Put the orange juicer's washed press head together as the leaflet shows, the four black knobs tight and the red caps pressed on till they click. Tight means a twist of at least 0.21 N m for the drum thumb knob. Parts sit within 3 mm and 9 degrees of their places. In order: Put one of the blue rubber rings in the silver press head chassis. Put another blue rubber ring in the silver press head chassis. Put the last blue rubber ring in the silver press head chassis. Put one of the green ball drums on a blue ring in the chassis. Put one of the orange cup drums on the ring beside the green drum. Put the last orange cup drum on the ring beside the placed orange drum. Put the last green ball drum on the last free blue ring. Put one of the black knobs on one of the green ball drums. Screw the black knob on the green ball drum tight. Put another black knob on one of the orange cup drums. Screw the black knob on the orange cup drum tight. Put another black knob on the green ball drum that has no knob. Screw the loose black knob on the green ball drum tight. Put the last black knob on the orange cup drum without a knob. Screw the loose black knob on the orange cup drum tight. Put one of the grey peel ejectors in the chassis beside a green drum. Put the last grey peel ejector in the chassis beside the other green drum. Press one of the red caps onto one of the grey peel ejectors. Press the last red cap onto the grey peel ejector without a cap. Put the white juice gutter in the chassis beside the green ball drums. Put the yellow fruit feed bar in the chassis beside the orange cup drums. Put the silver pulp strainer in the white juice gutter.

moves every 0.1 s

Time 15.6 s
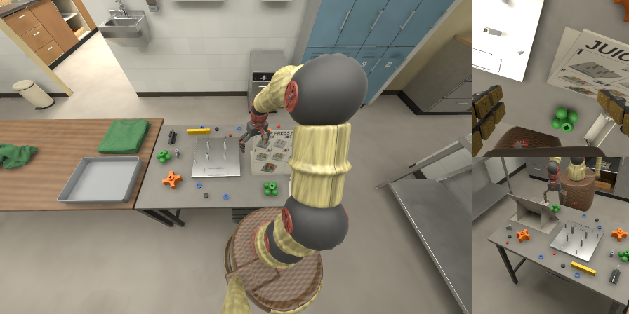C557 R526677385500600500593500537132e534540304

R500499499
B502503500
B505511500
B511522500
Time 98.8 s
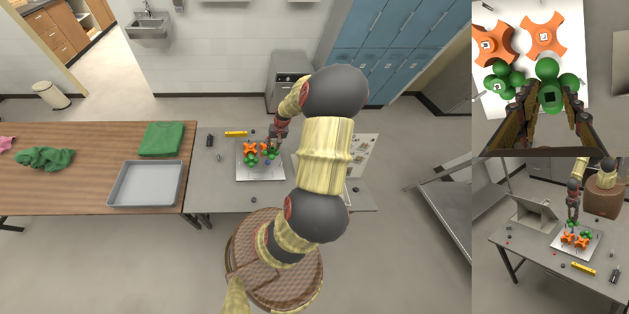C557 R554690390500600500600500493034e545548315

R499502498
R499507498500501500500
R499510498
R500510499
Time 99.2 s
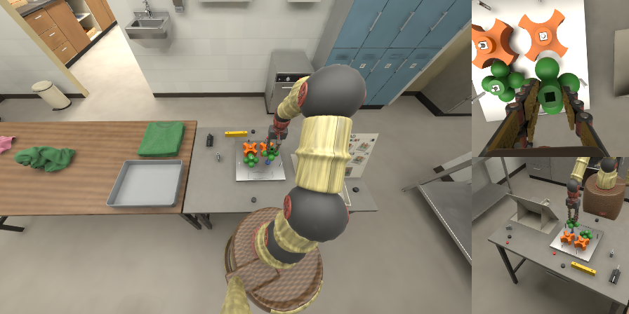C557 R554692390500600500600500492034e545550316

R500508498
R500506498
R499503499
R499503499
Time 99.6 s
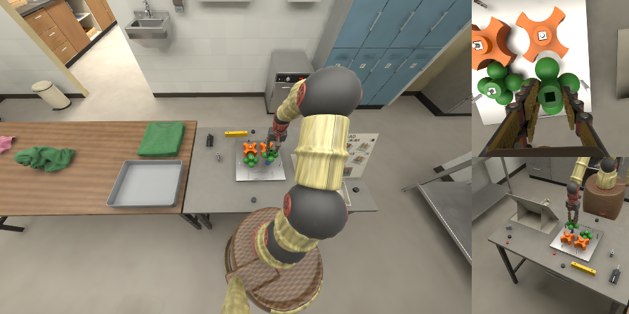C557 R554697390500600500600500492034e545551318

Re499499506
hold
hold
R500498498
hold
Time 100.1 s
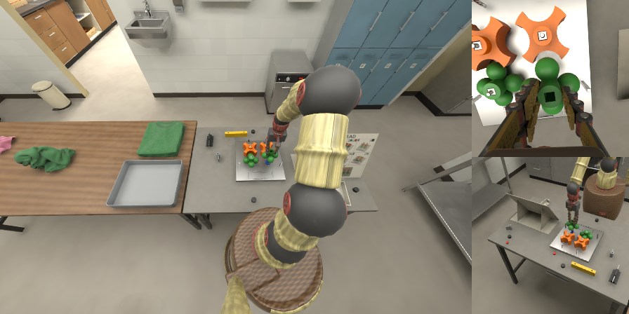C557 R554697390500600500600500492034e545551319

hold
R499506499
R499515499
R500523498
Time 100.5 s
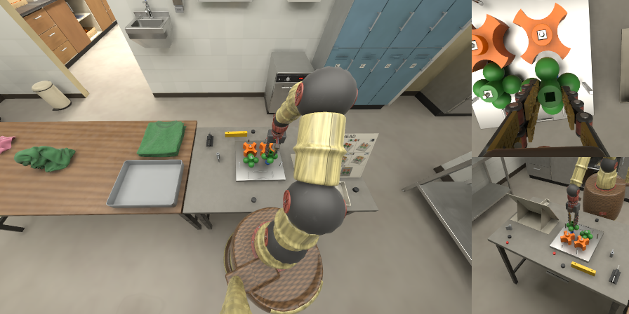C557 R554702390500600500600500492034e545553321

R500524499
R500521498
R499517498501500499514
R499511498501500499512
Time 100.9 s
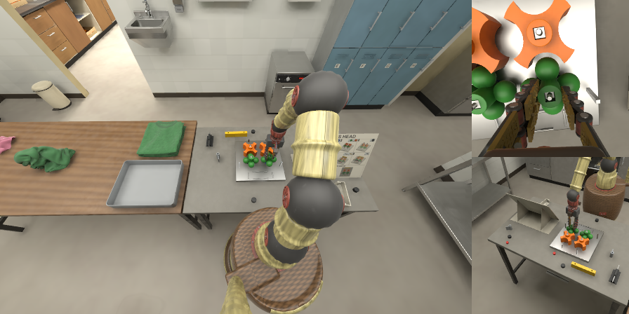C557 R554711390500600500600500492034e546557326

R500507498
R500501499
hold
hold
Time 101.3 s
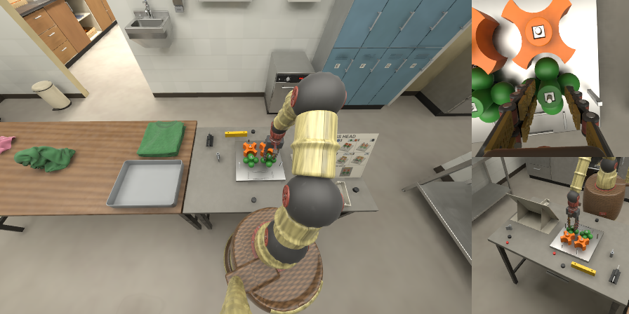C557 R554712390501600500600499492046e546559327

hold
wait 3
R500491499
R500482499500500500504
R500474499
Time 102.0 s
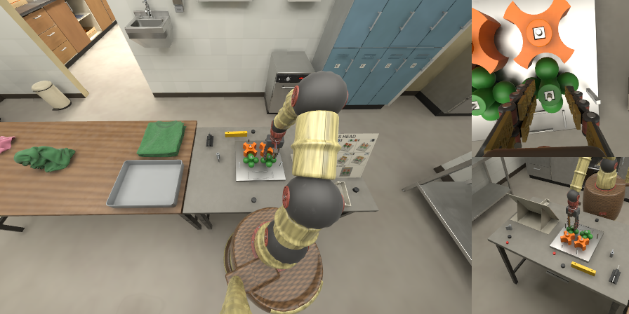C557 R554710390501600500600499492046e546557325

R498473496500499500500
R495478490500494500500
R491484481500488500500
R486491467500480500500
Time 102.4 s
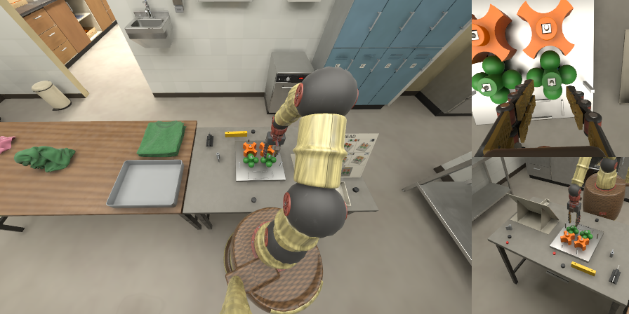C557 R553701386501600501600499501050e544551318

R481494457500474500500
R478496449499470500500
R477497447499469500500
R477498447499469500500
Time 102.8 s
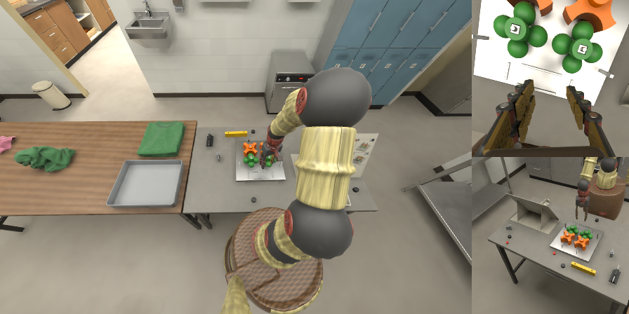C557 R545699368501600501592499539050e541545306

R477499447499469501500
R477499447499469501500
R478500447499469501500
R478503447499469500500
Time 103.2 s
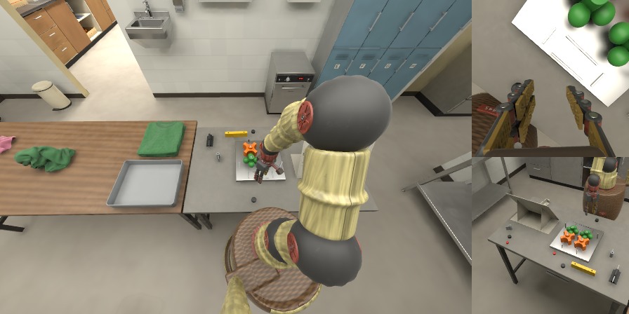C557 R535700347500600501567499574050e537541292

R479509450499469500500e493497482
R482521459499470501500e492503501
R487532468499471501500e491511520
R493539480499474501500e490518536
